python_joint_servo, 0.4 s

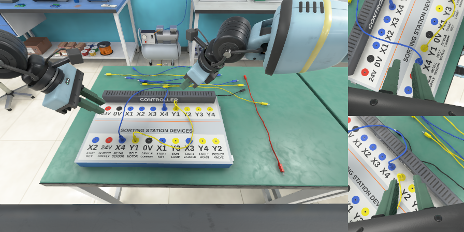R joints 128 29 -109 99 -90 47 14, 569 -43 1040, 37 40 -84, 83 -54 10, 26. L joints 109 65 -81 120 -82 68 -29, 456 217 1045, 20 -44 -88, -98 -16 -15, 21. Torso joints 453. Base. Head 0 51. Camera 162 0 1362, 63 0 -78, 0 -100 0
right.servo_j([2.235, 0.511, -1.894, 1.724, -1.569, 0.824, 0.236])
right.gripper.move(0.026)
left.servo_j([1.909, 1.137, -1.417, 2.097, -1.426, 1.192, -0.499])
left.gripper.move(0.021)
torso.move(0.453)
base.move(0.000, 0.000, 0.000)
head.move(-0.001, 0.891)

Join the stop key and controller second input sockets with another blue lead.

right.servo_j([2.333, 0.444, -1.870, 1.522, -1.341, 1.170, -0.119])
left.servo_j([2.087, 0.920, -1.449, 1.929, -1.464, 1.453, -0.618])
